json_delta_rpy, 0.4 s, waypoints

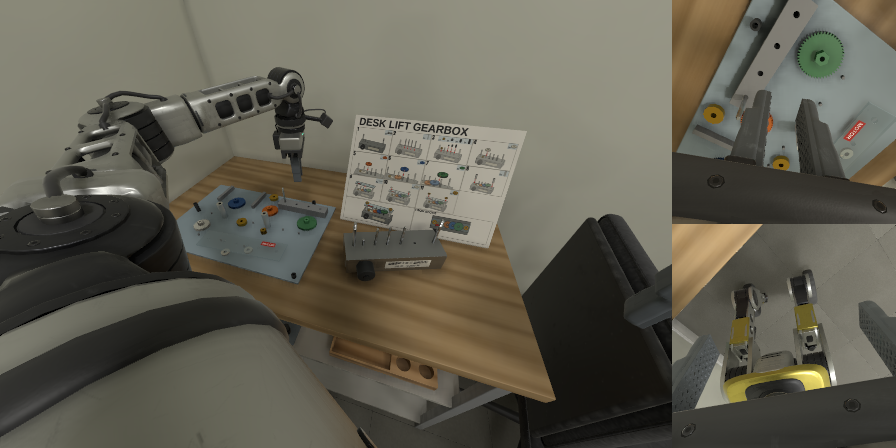R 300 -100 324, 0 0 -100, 0 -100 0, 110. L 405 513 152, 0 -1 -100, -67 -74 0, 22. Base. Head 45 43. Camera 98 59 468, 52 52 -68, 71 -71 0

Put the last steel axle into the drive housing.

{"right": {"position": {"x": 0.1, "y": 0.0, "z": 0.0}}, "left": {"position": {"x": -15.7, "y": 63.9, "z": -23.0}, "rotation": {"roll": 0.3, "pitch": 0.0, "yaw": 0.1}}, "head": {"pan": -0.1, "tilt": 0.0}}
